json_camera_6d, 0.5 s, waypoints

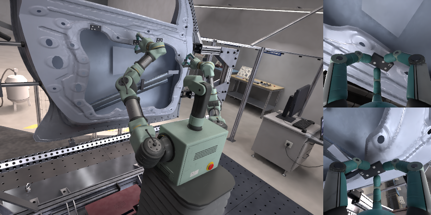R 189 -368 1563, -59 -38 71, 76 -56 34, 32, tips 0 -26 133, 19 11 132, -21 12 133. L -145 -413 1253, -54 -41 74, -55 83 6, 32, tips 0 26 133, 20 -10 132, -21 -12 133. Base. Camera 1775, 15 -91 -38
{"right": {"position": [0.189, -0.368, 1.563], "rotation": [-0.270, -0.739, -0.617, 0.758, -0.558, 0.338], "gripper": 0.032, "thumb": [0.000, -0.026, 0.133], "index": [0.019, 0.011, 0.132], "middle": [-0.021, 0.012, 0.133]}, "left": {"position": [-0.145, -0.413, 1.253], "rotation": [0.638, 0.378, 0.671, -0.554, 0.831, 0.058], "gripper": 0.032, "thumb": [0.000, 0.026, 0.133], "index": [0.020, -0.010, 0.132], "middle": [-0.021, -0.012, 0.133]}, "base": [0.000, 0.000, 0.000]}

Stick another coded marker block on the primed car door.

{"right": {"position": [0.171, -0.378, 1.585], "rotation": [-0.269, -0.742, -0.614, 0.744, -0.565, 0.357], "gripper": 0.017, "thumb": [0.000, -0.022, 0.131], "index": [0.018, 0.011, 0.132], "middle": [-0.017, 0.008, 0.131]}, "left": {"position": [-0.162, -0.425, 1.275], "rotation": [0.638, 0.367, 0.677, -0.539, 0.841, 0.052], "gripper": 0.017, "thumb": [0.000, 0.023, 0.131], "index": [0.018, -0.009, 0.131], "middle": [-0.018, -0.008, 0.131]}, "base": [0.000, 0.000, 0.000]}
